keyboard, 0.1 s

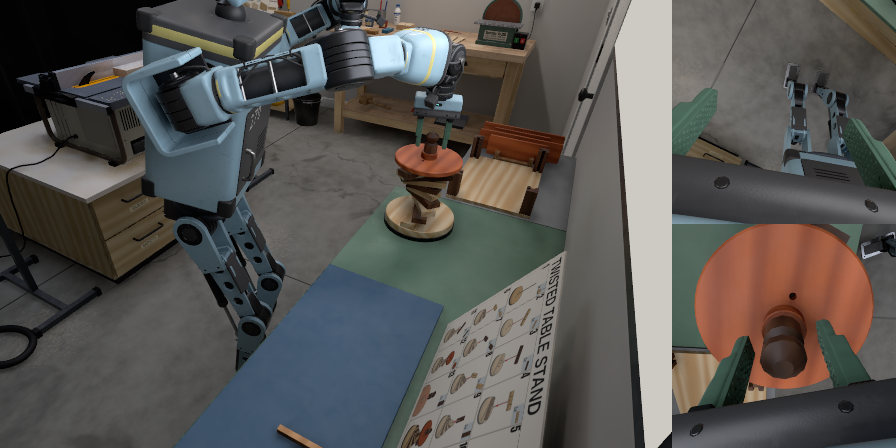R 257 439 1011, 0 100 0, -98 0 20, 55. L 49 336 1300, 1 100 0, -13 0 -99, 110. Base. Camera 687, 2 57 82, 100 -3 0

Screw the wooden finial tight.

R> r5
